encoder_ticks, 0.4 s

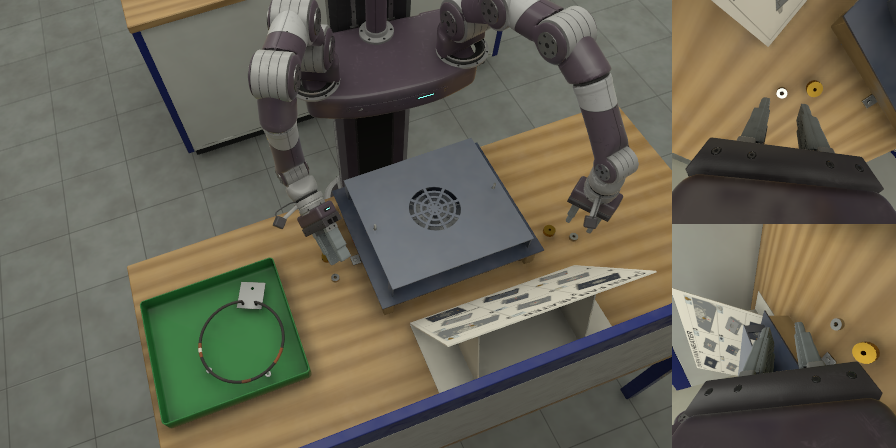R joints 23 27 48 107 -40 -62 -116, 481 -230 106, 82 27 -51, -32 -52 -79, 32. L joints 18 47 21 69 0 44 113, 522 339 84, -1 -1 -100, -75 -66 1, 40. Torso joints 741. Base. Camera 1088 -286 1277, -51 5 -86, 22 97 -7
2311,2359,2594,3270,1591,1347,733,32,2255,2578,2290,2831,2051,2548,3333,40,741,0,0,2048

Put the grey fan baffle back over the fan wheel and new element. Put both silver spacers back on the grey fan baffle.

2149,2319,2492,3229,1924,1853,515,32,2259,2618,2301,2812,2051,2513,3483,40,741,0,0,2048
